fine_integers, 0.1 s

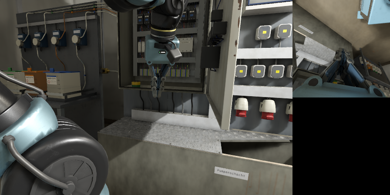R 532 173 904, 13 41 -90, -94 33 2, 0. Camera 291 -285 973, 40 90 -18, 91 -41 1
53165,17281,90448,-15912,22627,3789,0

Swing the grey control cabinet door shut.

52769,13122,90424,-16282,22271,3853,0
